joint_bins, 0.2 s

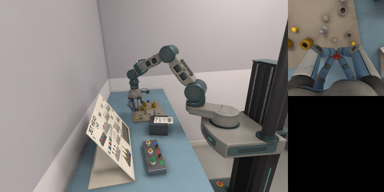R joints 37 -6 30 95 0 55 -58, 556 -310 68, 0 0 -100, 88 47 0, 17, tips 0 -14 157, 16 0 157, 0 22 157, -19 0 156. Torso joints 593. Base. Camera 521 764 568, -2 -94 -35, -100 5 -6

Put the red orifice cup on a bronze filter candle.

123 125 105 138 127 141 132 2 128 129 128 127 128 128 128 127 128 129 128 128 128 128 128 128
